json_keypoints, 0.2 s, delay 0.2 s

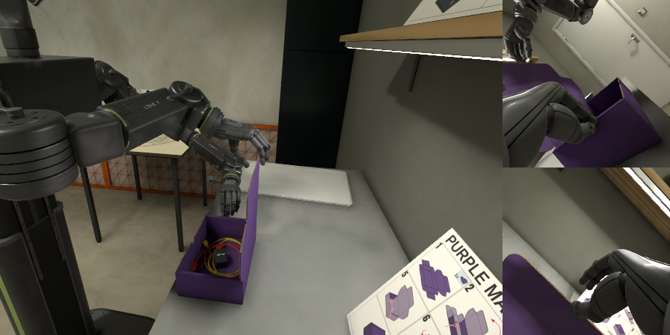R 592 3 1144, 37 6 -93, 91 17 37, 26, tips 13 20 104, 18 58 105, 3 59 105, -11 59 102, -24 60 92. L 484 143 899, 12 -64 -76, -14 75 -65, 0, tips 12 -37 103, 18 -45 106, 3 -41 105, -11 -42 102, -23 -44 92. Base. Camera 687 -594 1392, -15 90 -40, 98 18 3
{"right": {"points": [547.5, -3.8, 1255.3, 570.9, -0.4, 1135.4, 612.5, 7.3, 1152.5], "thumb": [12.7, 20.2, 104.1], "index": [17.8, 58.3, 105.5], "middle": [3.4, 58.6, 105.2], "ring": [-11.0, 58.5, 102.5], "little": [-23.6, 60.1, 91.9]}, "left": {"points": [469.3, 219.4, 990.6, 482.3, 150.3, 892.8, 485.1, 135.3, 905.8], "thumb": [11.9, -36.7, 103.1], "index": [18.3, -44.6, 106.1], "middle": [2.9, -41.1, 105.0], "ring": [-10.9, -42.0, 101.7], "little": [-23.2, -43.6, 92.0]}, "base": [0.0, 0.0, 0.000]}

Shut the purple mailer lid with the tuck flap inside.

{"right": {"points": [547.5, -4.7, 1227.8, 570.9, -1.4, 1108.0, 612.6, 6.4, 1125.0], "thumb": [12.2, 19.4, 103.6], "index": [17.7, 58.4, 105.7], "middle": [3.4, 58.3, 105.1], "ring": [-10.7, 59.4, 102.4], "little": [-23.5, 60.3, 91.8]}, "left": {"points": [467.2, 216.2, 997.7, 479.8, 148.4, 899.0, 482.7, 133.0, 912.1], "thumb": [12.0, -38.2, 102.5], "index": [17.9, -40.1, 104.2], "middle": [3.6, -41.0, 105.0], "ring": [-10.9, -42.8, 101.7], "little": [-23.1, -43.6, 92.1]}, "base": [0.0, 0.1, 0.000]}
